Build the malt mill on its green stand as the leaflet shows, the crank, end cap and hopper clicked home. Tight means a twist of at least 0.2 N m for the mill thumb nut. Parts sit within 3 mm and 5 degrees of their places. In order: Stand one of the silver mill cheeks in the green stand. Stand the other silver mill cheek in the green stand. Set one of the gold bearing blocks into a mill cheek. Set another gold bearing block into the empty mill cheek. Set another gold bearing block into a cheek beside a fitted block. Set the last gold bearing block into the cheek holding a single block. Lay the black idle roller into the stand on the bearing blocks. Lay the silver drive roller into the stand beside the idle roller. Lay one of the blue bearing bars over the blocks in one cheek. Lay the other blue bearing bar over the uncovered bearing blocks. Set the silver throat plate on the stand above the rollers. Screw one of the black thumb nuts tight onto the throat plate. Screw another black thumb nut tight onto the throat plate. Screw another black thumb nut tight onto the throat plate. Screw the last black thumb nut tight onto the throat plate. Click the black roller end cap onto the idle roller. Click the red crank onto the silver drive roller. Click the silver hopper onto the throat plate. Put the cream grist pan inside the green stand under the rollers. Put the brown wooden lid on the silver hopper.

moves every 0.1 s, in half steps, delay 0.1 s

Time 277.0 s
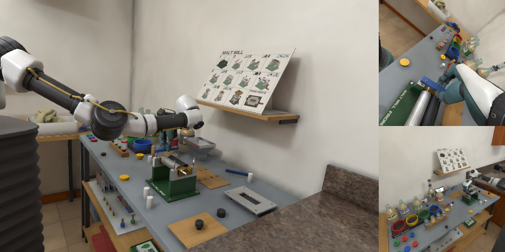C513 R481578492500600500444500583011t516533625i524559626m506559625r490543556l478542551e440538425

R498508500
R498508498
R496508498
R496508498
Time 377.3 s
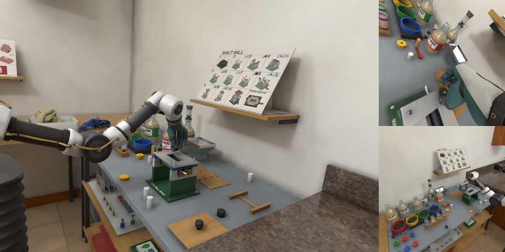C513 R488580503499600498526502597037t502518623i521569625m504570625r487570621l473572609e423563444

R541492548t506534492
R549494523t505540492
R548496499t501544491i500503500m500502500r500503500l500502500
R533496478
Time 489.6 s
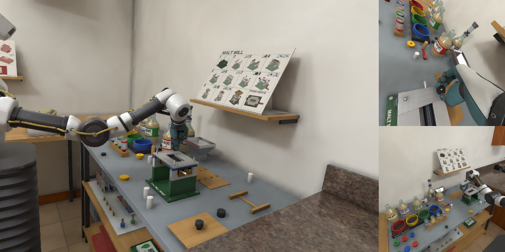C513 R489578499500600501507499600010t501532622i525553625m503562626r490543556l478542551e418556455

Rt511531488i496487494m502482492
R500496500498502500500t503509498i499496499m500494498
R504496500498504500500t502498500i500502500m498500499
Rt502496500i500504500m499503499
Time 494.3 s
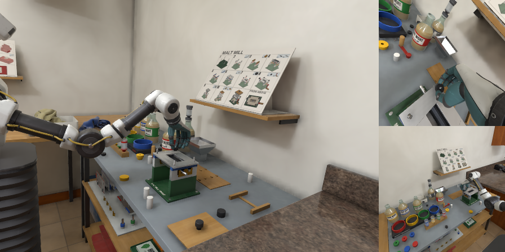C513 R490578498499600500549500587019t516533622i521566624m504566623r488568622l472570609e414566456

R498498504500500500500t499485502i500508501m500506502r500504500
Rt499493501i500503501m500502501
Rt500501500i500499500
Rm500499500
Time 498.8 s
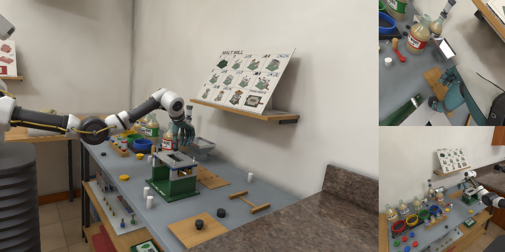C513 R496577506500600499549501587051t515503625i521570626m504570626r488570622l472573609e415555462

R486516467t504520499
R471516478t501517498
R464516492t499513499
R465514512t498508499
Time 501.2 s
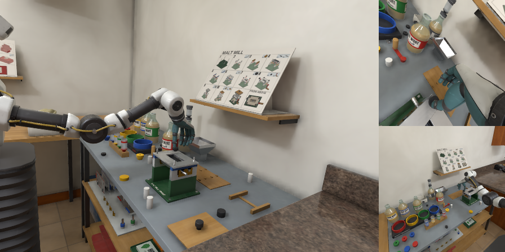C513 R496577505500600498549502587048t520506625i521570626m504570626r488570622l472573609e416553461

R494514460t499536493
R471514474t494533492
R457514490t492526493
R464512502t493518495
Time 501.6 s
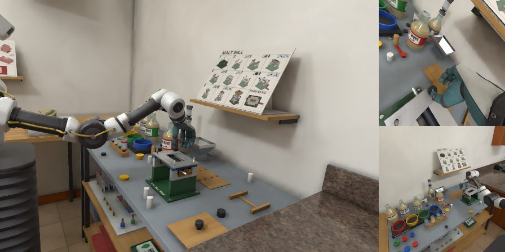C513 R495577499500600499549501587030t526528623i521573626m504573626r488573622l472574609e416560457

R480510507t495511497
Rt497505499
Rt498502500
Rt499499501
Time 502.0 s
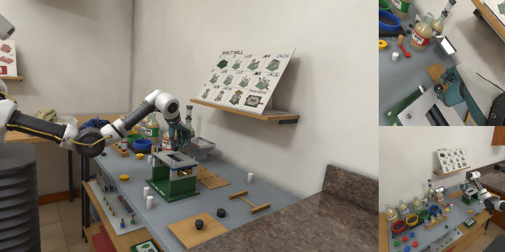C513 R490578498500600500549500587021t514537621i521573626m504573626r488573622l472574609e414566456

R498508502t501496502
R502510500t501494502
R504510498t502492502
Rt502489503
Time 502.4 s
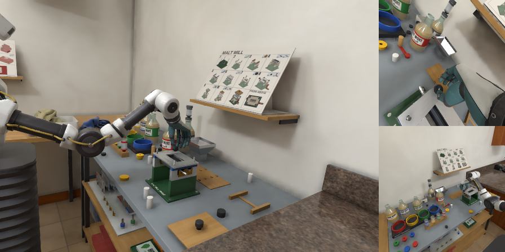C513 R491577499501600500549499587023t514535622i521573626m504573626r488573622l472574609e414566456

R496510498t501488503
R492512498t500486503
R490512499t500484503
Rt501482503
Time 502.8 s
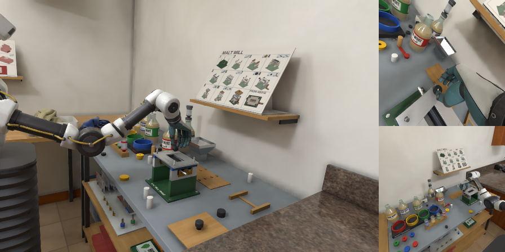C513 R491577499501600501549499587025t515533622i521573626m504573626r488573622l472574609e414566456

Rt502480503
Rt503478503
Rt501492501
Rt499505500
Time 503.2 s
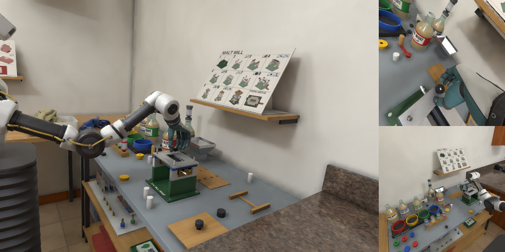C513 R490579499500600500549500587045t516513625i521573626m504573626r488573622l472574609e414567456

Rt499509499
R494494502t499509499i500493500m500494500r500494500l500496500
R494494502500502500500t500508499
Ri500493500m500494500l500495500
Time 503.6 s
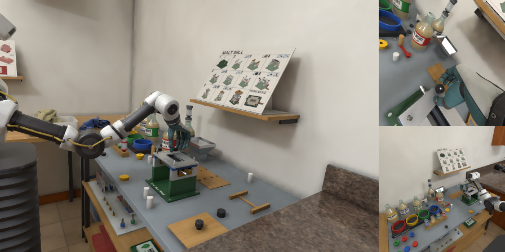C513 R490579499500600500549500587037t515520625i521571626m504572626r488572622l472574609e414567456

R496496500500504500500t500505500i500493500m500494500r500494500l500495500
R496496500500510500500t500504500i500493500m500494500r500494500l500495500
R496496500500522500500t500504500i500498499m500494499r500494500l500494500
R498498500500532500500t500505500m500499499r500494500l500494500
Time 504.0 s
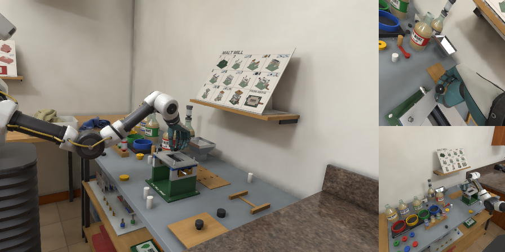C513 R490579499500600501553500585022t515527624i521563627m504563626r488563622l472567610e413569457

R498498500500538500500t501515496i499488496m500495498r500493500l501492500
R496496500498540498500t504531488i499479493m501491496
R496496500498540498500t506542479i498473489m501486494
R498496500500540500500t505534485i498478491m501488495
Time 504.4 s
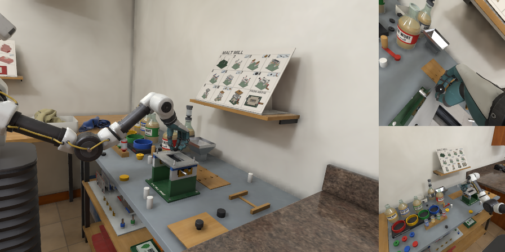C513 R490579499500600500573500568017t514530624i522561626m504563626r488556622l473558610e409572460

R498496500500540500500t504527489i497482493m500489496
R498496500500542500500
R498496498498542500500t505527488
R498496498498540500500
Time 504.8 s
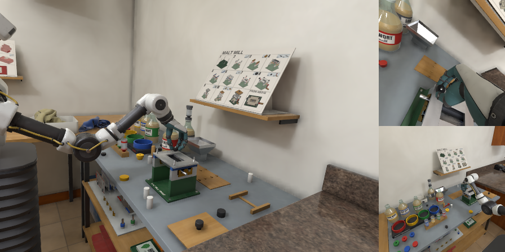C513 R490579499500600501589499545017t514530624i522561626m504563626r488555622l473558610e406573464

R498496498498540500500
R498496498500540500500t506531487i498479492m501488495
R498496498500542500500t506535483i498477490m501487494
R498496498498542500500t506538481i498475489m501486494
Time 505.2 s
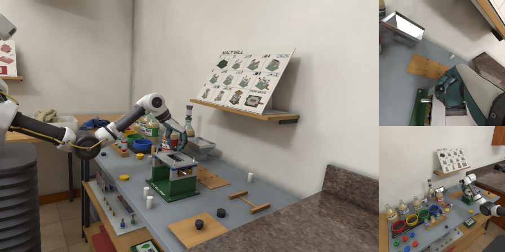C513 R490579499500600500597500523017t515530623i522561626m504563626r488555622l473558610e405573467

R496496498498540500500t505532485i496479491m501488494
R496496498498540500500t505527489i495483493m500489495
R496496496500542500500t504530487i500479491m501488495
R496496498500542500500t504534484i498477490m501487494
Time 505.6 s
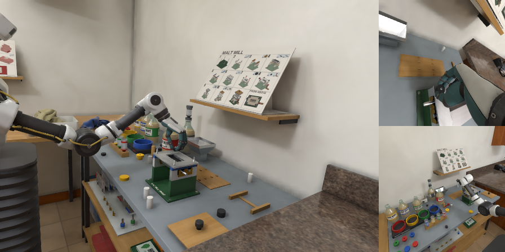C513 R491579499500600500600500495016t516531623i521561626m504563625r488555622l473558610e403571472

R496496498500540500500t504538481i498474489m501486494
R496496496498540502500
R494496496498542502500i502473488
R494496496498542500500i499474488
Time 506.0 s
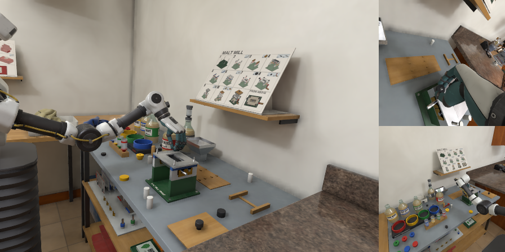C513 R491579499501600500595499468016t517531623i521562626m504562625r488555622l473558610e403567475

R494496496500542500500
R494496496500532502500
R494496496500518502500
hold
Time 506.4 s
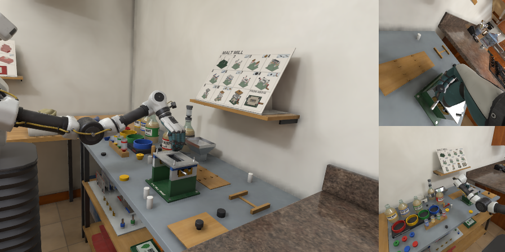C513 R491579499501600500582499443016t516531623i522561626m504563625r488555622l473558610e404560478

hold
R494496500500498500500t502529488i498480492m501489495
R494494502500496500500t500510497i499493498m500496499
R494494502500496500500t500499500i500501500m500501500r500501500l500501500
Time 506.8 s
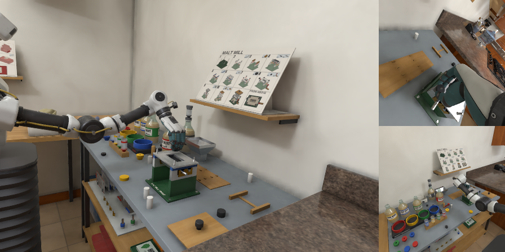C513 R491579499501600500582499443017t516531624i521562626m504563626r488555622l473558610e404560478

R494494502500494500500t501497500i501503500m500503500r500504500l500504500
R496496502500494500500t501496500i500505500m500505500r500506500l500506500
R496496500500488502500t500490500i500511499m500511499r500512500l500512500
R496498498500464502500t499492500m500508499
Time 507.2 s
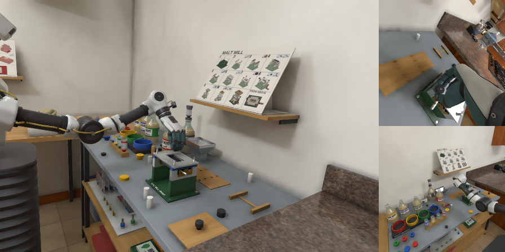C513 R491578500501600500584499446028t517526624i521568626m504569626r488561622l473564610e403561478

R496500496500436502500t499495500i500505499m500504499r500510500l500509500
R496500496500416500500t499499501m500499500r500507500l500506500
R496498498500406500500
R496496500500402500500
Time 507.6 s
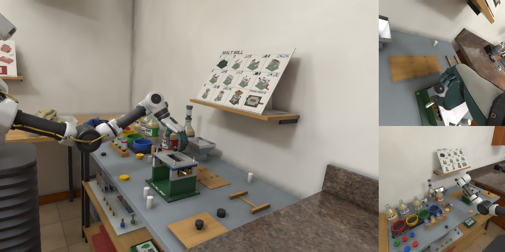C513 R490579499500600500600500495038t515520624i521573625m504573625r487572622l473574610e403571472

R496496500500402500500
R496496500500400500500
R496496500500400500500
R496494500502400500500
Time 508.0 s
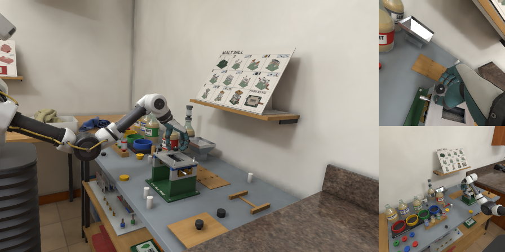C513 R490579499500600499586500551037t515521625i521573625m504572625r488573622l473574610e406573464

R496494500502408500500
R496496498502440500500
R496496500502474502500
hold
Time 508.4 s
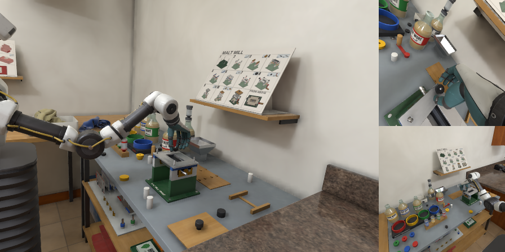C513 R490579499500600500549500587037t515521625i521573625m504572625r487573622l473574610e413568456

R496494502500500500500
hold
hold
R496498498t500507500i500496500m500495500r500494500l500497500
R498500498500502500500
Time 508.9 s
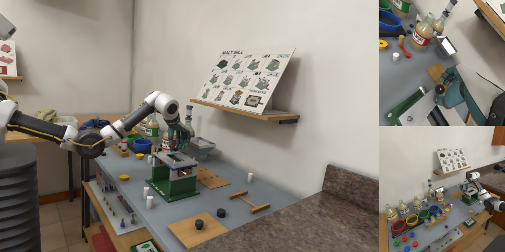C513 R490579499500600500549500587037t515521625i521573625m504572625r487573622l473574610e414567456

Ri500496500m500495500r500494500l500497500
R498496500500506500500t500505500i500496500m500495500r500494500l500496500
R496496500500516500500t499505499i500496500m500495500r500494500l500495500
R496496500500528500500t499500499i500496500m500495500r500494500
